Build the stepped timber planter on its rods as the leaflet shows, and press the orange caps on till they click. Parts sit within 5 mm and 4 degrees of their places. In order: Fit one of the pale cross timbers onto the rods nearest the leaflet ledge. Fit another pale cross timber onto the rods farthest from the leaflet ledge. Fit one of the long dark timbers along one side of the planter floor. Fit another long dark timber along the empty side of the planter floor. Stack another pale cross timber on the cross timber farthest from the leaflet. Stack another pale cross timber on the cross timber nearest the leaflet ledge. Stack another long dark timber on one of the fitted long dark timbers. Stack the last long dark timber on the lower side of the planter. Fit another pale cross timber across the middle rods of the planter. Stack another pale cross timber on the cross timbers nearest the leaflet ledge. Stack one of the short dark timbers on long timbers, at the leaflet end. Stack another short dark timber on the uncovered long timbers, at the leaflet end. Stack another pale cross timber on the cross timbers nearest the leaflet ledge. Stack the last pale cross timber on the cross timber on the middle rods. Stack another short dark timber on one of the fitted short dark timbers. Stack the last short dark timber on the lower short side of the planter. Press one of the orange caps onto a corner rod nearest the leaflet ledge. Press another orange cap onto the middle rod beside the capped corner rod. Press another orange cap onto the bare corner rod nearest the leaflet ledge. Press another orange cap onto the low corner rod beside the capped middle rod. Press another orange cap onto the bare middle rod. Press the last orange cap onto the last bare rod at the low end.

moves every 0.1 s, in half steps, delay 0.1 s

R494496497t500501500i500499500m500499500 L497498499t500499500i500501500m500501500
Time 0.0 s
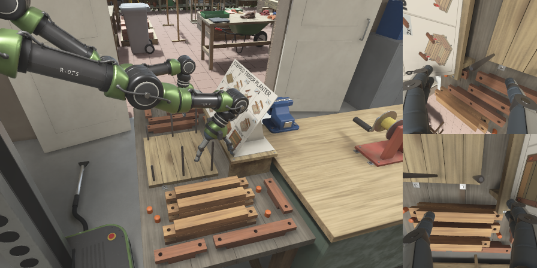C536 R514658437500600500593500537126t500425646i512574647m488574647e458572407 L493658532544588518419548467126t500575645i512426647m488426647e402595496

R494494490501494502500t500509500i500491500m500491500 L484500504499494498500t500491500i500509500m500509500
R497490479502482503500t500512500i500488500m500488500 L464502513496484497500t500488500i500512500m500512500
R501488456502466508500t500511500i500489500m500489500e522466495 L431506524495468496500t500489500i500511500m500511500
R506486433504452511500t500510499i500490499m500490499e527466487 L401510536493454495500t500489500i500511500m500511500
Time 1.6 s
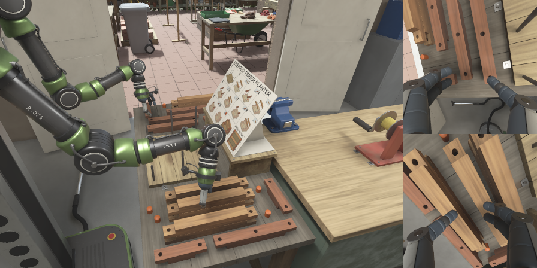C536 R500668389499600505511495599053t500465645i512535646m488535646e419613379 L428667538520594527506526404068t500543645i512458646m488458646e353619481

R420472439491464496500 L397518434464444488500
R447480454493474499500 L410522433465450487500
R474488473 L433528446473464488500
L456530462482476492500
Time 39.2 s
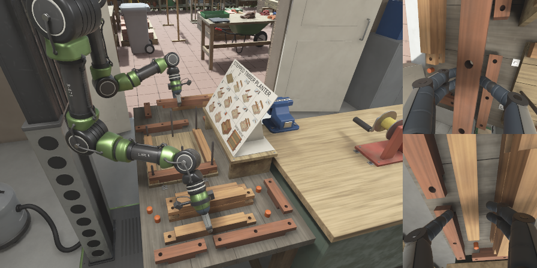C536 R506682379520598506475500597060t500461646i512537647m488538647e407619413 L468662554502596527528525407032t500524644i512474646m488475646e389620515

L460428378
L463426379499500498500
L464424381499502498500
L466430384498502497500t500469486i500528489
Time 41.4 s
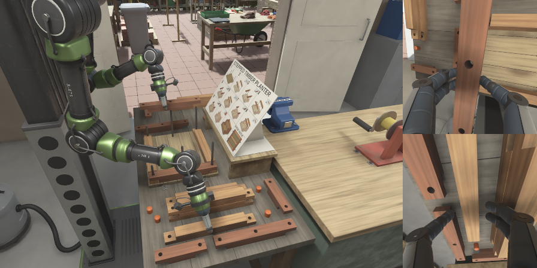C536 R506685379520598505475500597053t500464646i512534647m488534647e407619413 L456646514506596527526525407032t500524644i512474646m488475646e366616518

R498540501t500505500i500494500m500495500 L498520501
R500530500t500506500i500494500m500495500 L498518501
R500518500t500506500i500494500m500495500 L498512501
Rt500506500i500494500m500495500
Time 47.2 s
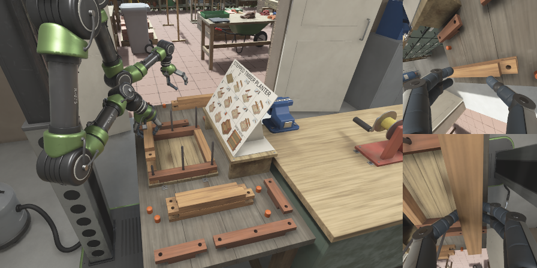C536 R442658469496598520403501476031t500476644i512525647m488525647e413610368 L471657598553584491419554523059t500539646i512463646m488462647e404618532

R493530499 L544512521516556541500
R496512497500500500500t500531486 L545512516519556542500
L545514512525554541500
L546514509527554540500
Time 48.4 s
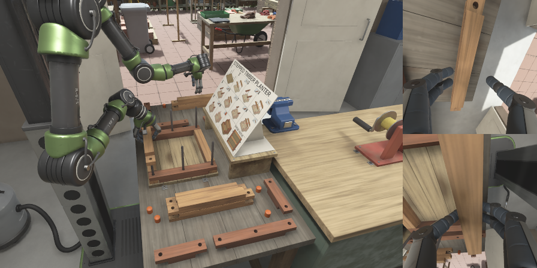C536 R442662469495598520403501475031t500476644i512525647m488525646e413610368 L494667606492597525471474592059t500539646i512462646m488462647e427611535

L507530501511514503500
hold
hold
hold
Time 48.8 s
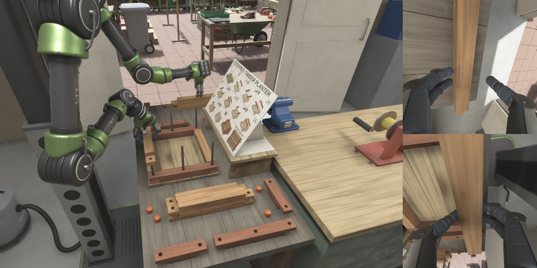C536 R442662469495598520403501475031t500476644i512525647m488525646e413610368 L495671606492595530477469592059t500539646i512462646m488462647e427612535

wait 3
R500504500502498503500 L499516498501498497500t500495500i500505500m500505500
R502510499501498506500 L501534497
R502520499 L501550497t500495500i500505500m500505500
R499524498500500504500 L499552498t500495500i500505500m500505500
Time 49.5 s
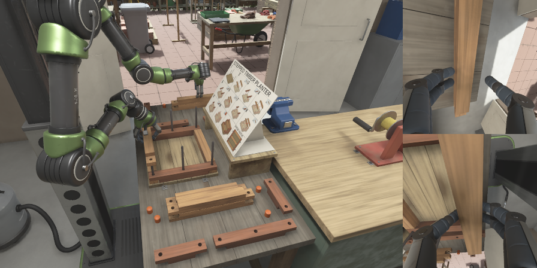C536 R442663469493598521403499474031t500476644i512525647m488525646e412610368 L495674606493595530476469592053t500535646i512465646m488465647e427611535

R499526498 L499548498t500495500i500505500m500506500
R499530498 L497538499t500495500i500505500m500506500
R497536499 L497522499t500494500i500505500m500506500
R497544499 L497510499t500494500i500505500m500506500
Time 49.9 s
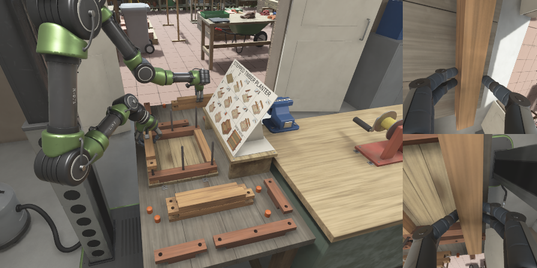C536 R442669469491597521403497475031t500476644i512525647m488525646e411610369 L495683606493595530476469592040t500529646i512472646m488472647e430610536

R495544498 Lt500500499i500505500m500501500
R495540498 Lt500493498i500505499m500506498
R495530498 Lt500479492i500514496m500516495
R495522498 Lt500467485i500523492m500525491
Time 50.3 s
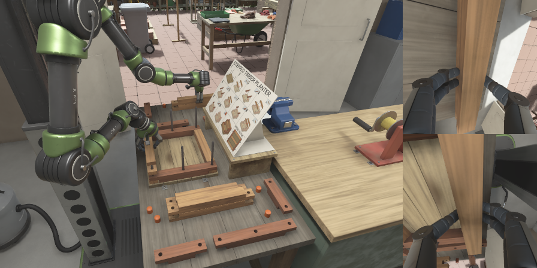C536 R442677469492597521403497475031t500476644i512525647m488525646e411610369 L495684606493595530476469592036t500528645i512474646m488474647e430610536

R496512497 Lt500466484i500525491m500527490
R496506497 Li500526490
Lt500469486m500528489
hold
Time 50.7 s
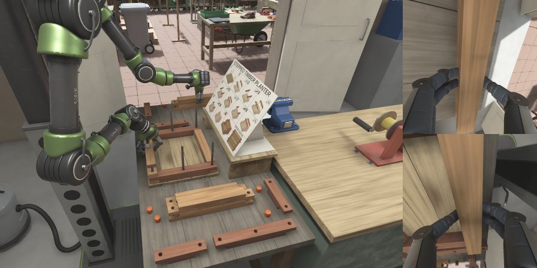C536 R442679469492597521403497475031t500476645i512524647m488524646e411610369 L495684606493595530476469592033t500525644i512474646m488474646e430610536

hold
Rt500516495i500485495m500485495 L496476497
R496498497t500499500i500499500m500499500 L495448496
R496496497t500499500i500501500m500501500 L491414484503504498500
R497492499t500498500i500503500m500503500 L480394468506510494500
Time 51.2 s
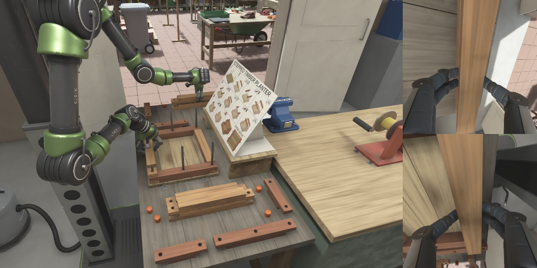C536 R442679469492597521403497475034t500474645i512525647m488525647e411610369 L495679606493595530476469592033t500525644i512474646m488474646e429611535

R497476499t500498500i500504500m500504500 L465390444510518490500
R497454499t500493500i500508500m500508500 L450398422514526488500
R498424497t500488500i500511500m500510500 L437418402516532484500
R500400496t500490500 L427434389517538481500
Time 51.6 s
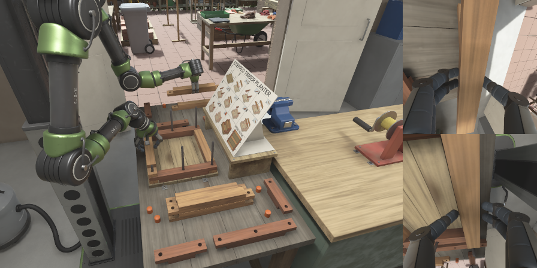C536 R442672468491597521403497474049t500467645i512533647m488533647e411610368 L488659593505593538487463592033t500525644i512474646m488474646e407619523

R510384490497506499500m500505500 L424444380516542480500
R524384478496514500500 L428450375515544478500
R547398458491528500500 L437454370512546480500
R571422438488542502500 L447456367508548482500
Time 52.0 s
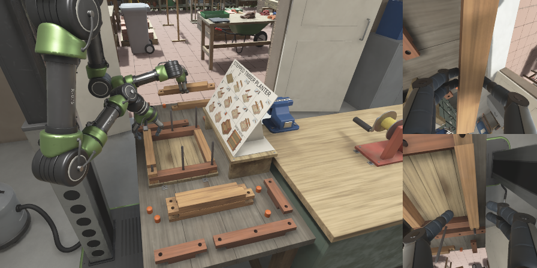C536 R446652465493598519402496482060t500461645i512538647m488537647e408610369 L476650571527587542506455589033t500524644i512474646m488474646e376618514

R592452419484552504500 L461460364504552486500
R606478407485560506500 L477464360501554490500
R614496400487562505500 L497468358498556497500t500470487i500527489
R617508397490562506500 L515474357495558503500
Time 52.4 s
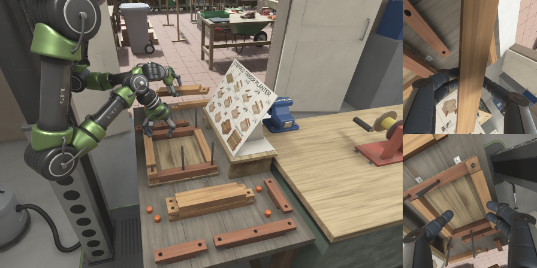C536 R463645449495599514402493516060t500461645i512538647m488537647e396612381 L471643546545583532531452582033t500524644i512474646m488474646e356612520

R617514394493558504500 L532480359494558510500
R616520392497556504500 L549484361494558515500
R615524390502554499500 L565488366498556522500
R615528390505552497500 L578492368498556526500
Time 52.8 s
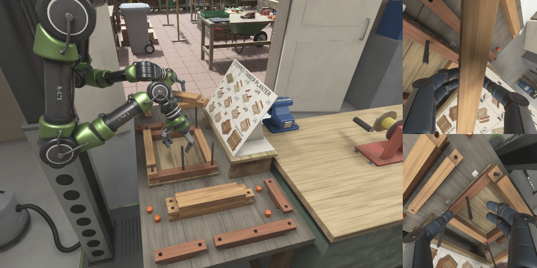C536 R481647433496599513411490545060t500461645i512538647m488537647e393615395 L477640525546587516557456570033t500525644i512474646m488474646e358613526

R613530390508550493500 L590496373503554530500
R612532388509548491500 L594500377506554531500
R608536390510546485500 L597502382509552532500
R608540390511544483500 L591506392509548529500
